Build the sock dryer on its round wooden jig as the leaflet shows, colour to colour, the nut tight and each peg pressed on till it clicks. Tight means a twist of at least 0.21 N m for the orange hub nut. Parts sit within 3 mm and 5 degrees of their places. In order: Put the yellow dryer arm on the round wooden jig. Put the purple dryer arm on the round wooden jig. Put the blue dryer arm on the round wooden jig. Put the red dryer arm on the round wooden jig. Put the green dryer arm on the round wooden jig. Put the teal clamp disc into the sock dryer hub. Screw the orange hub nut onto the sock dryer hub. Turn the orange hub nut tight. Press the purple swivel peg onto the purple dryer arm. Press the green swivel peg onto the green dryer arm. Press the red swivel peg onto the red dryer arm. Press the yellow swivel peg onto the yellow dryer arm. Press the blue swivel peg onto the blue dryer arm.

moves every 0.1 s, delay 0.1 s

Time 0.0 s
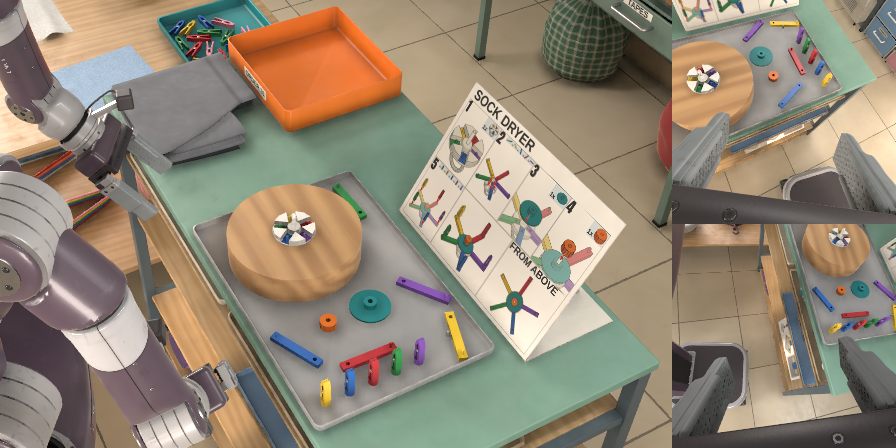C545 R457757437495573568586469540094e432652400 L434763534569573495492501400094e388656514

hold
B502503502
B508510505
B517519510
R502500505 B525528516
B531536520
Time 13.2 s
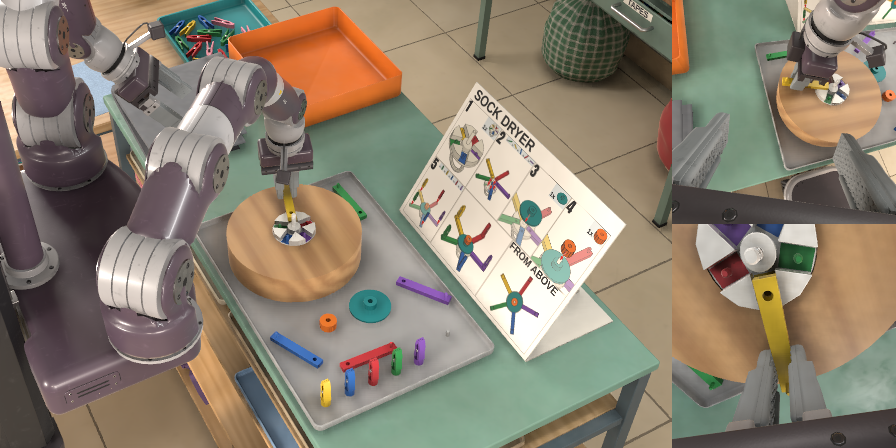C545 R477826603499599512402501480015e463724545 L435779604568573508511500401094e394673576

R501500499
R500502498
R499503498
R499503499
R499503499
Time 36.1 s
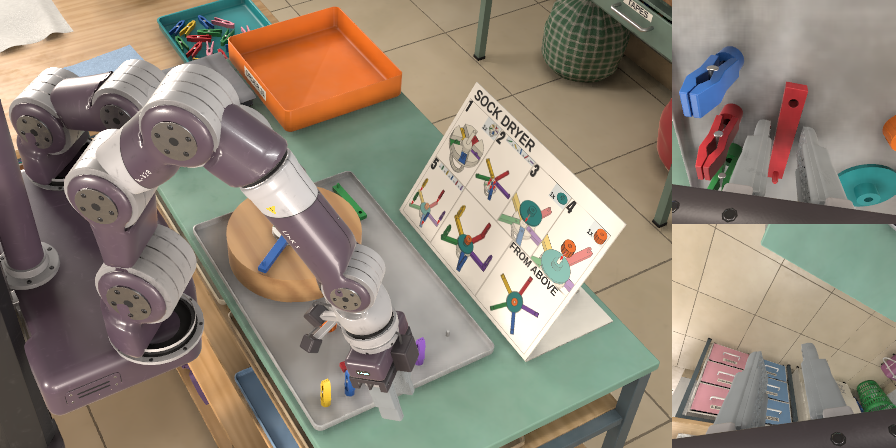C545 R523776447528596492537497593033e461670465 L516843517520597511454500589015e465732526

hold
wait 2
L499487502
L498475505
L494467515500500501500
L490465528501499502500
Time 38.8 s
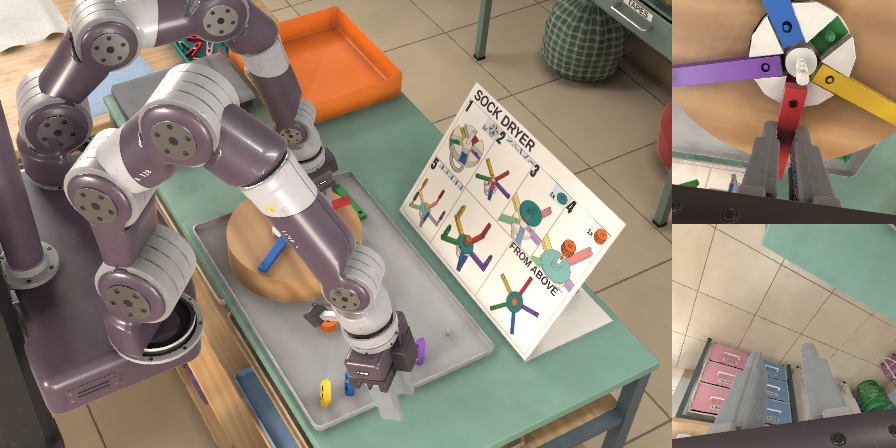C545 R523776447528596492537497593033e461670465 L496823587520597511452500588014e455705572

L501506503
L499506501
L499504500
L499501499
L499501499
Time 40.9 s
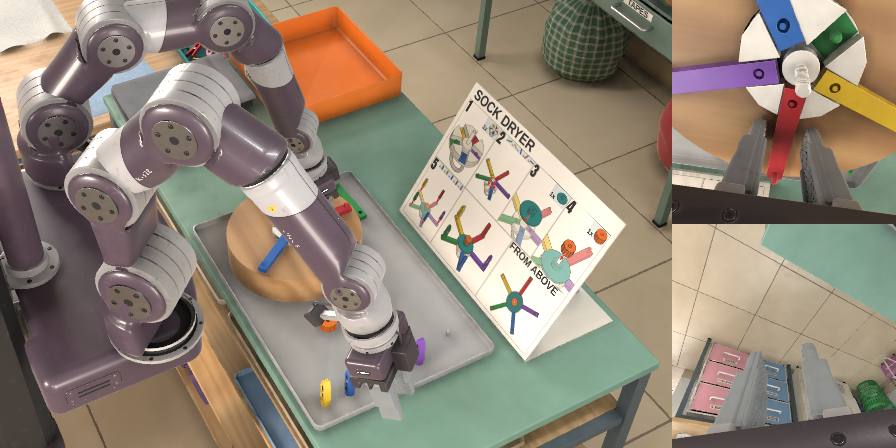C545 R523776447528596492537497593033e461670465 L497828588520597511452500588032e457710573

L499499500
hold
L499497500500499500500
L499489501498494501500
L499480503495488503500
L500481508491479506500
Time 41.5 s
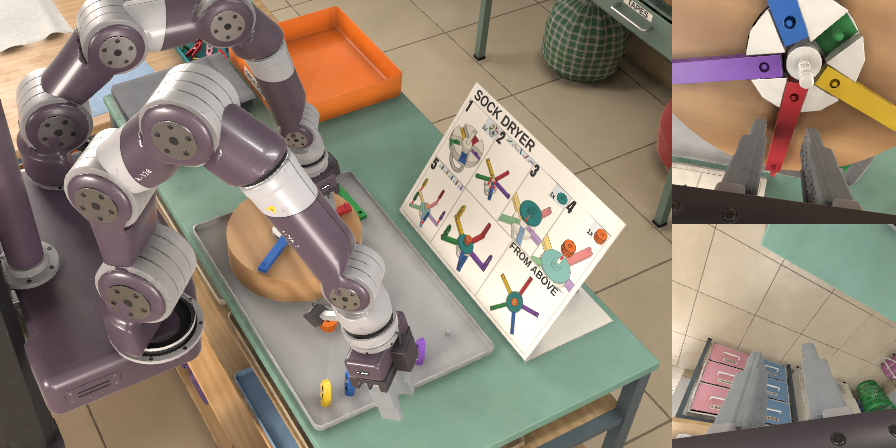C545 R523776447528596492537497593033e461670465 L497825588518598510446501584032e457708574

L501485512487471510500
L504489515486468512500
L505492518488468512500
L506493520491467510500
L507494520493466508500
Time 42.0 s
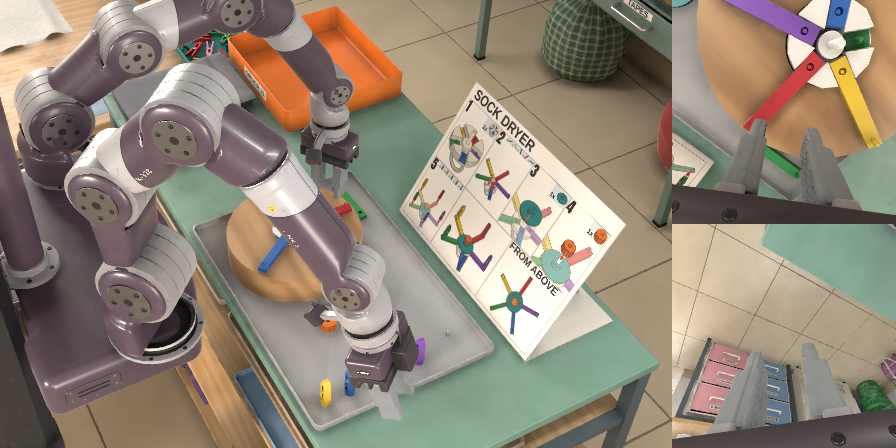C545 R523776447528596492537497593033e461670465 L499818596498600492409502542032e459707582

L507497520494467505500
L508499521496467502500
L509504521498468499500
L509512520498469497500
L509524518498471497500
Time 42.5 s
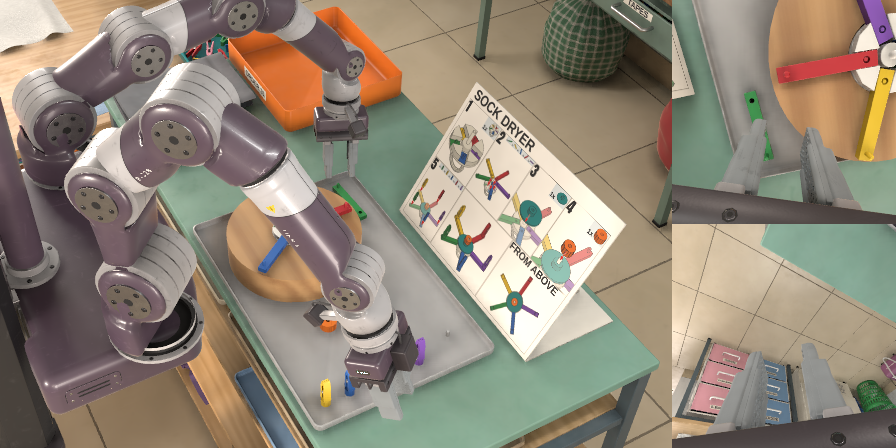C545 R523776447528596492537497593033e461670465 L504819607501598481402497480032e458716591

L507533515499475497500
L504535509500484497500
L501529503500492498500
L499517500
hold
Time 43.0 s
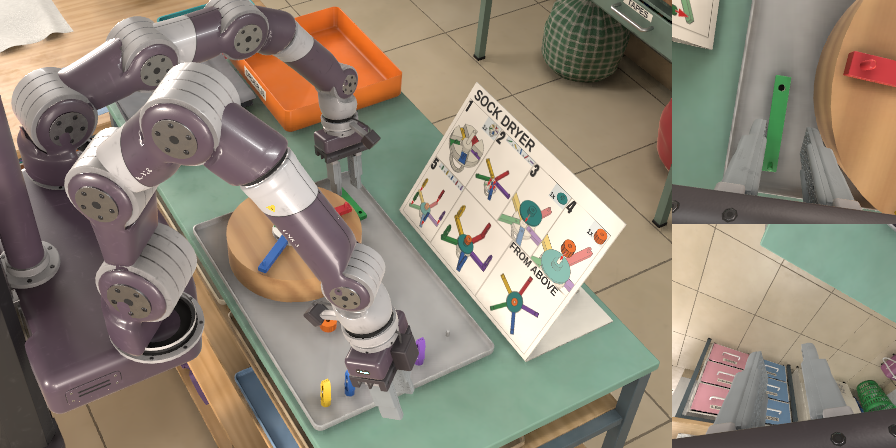C545 R523776447528596492537497593033e461670465 L507835613510598480414499449032e459730597

L499500500501500499500
hold
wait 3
L499499499
hold
L499499499
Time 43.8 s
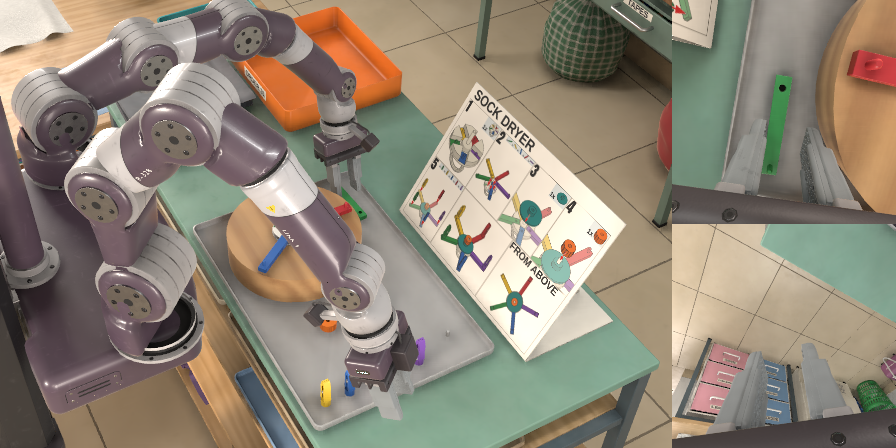C545 R523776447528596492537497593033e461670465 L507835613511598481414500449032e459731597

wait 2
L502505501499499500500
L505511502499498499500
L503513502
L501511501500499500500
L500509500
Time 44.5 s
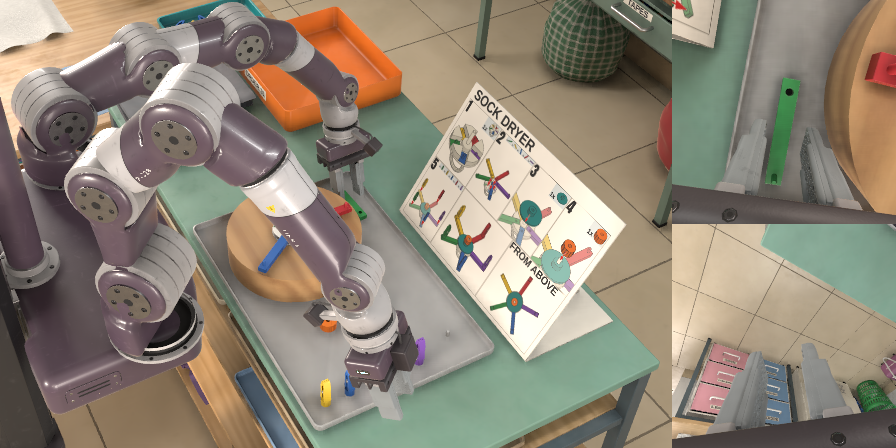C545 R523776447528596492537497593033e461670465 L509839613512597480415500448032e459736597

L499507499
L498504500
L499501500
hold
hold
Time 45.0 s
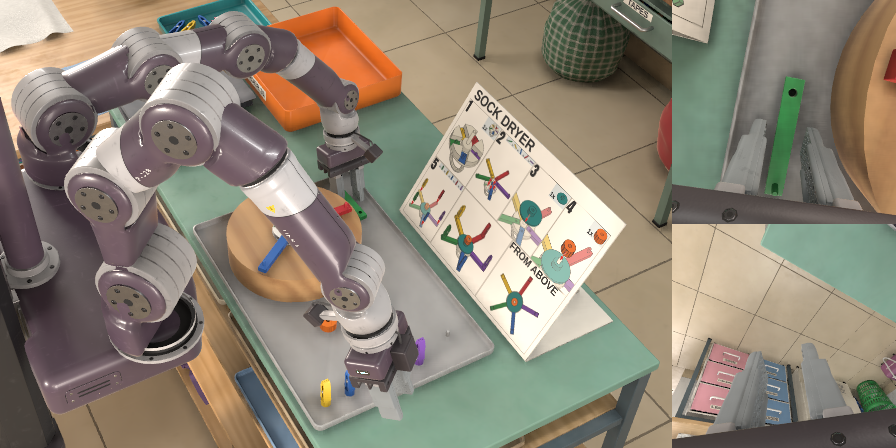C545 R523776447528596492537497593033e461670465 L509843613512597481415500447032e459740597

L499499500500500500467
hold
hold
hold
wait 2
L498485499500499499500
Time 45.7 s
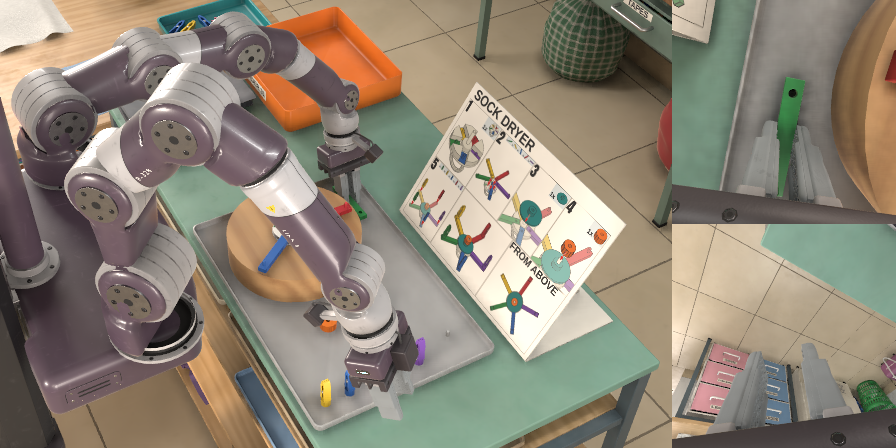C545 R523776447528596492537497593033e461670465 L509843613512597480415499447014e459740597

L498470499500497500500
L494458496500494501500
L489453492500492501500
L482451487501488501500
L474455481501484502500
